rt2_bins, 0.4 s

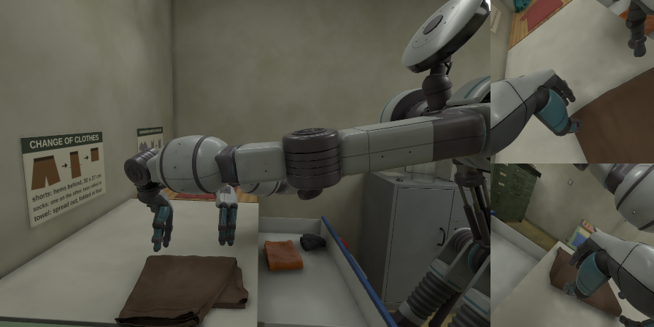R 719 90 929, -3 29 -96, -9 95 29, 45, tips 21 25 153, 30 91 155, 6 91 154. L 922 114 912, -2 28 -96, -9 96 28, 45, tips 21 -25 153, 30 -91 155, 6 -90 154. Base. Camera 626 879 1291, 6 -99 -16, -100 -6 2

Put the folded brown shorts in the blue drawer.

0 128 131 104 135 129 128 158 128 128 128 128 128 128 128 128 128 128 127 113 131 129 127 158 128 128 128 128 128 128 128 128 128 128 128 128
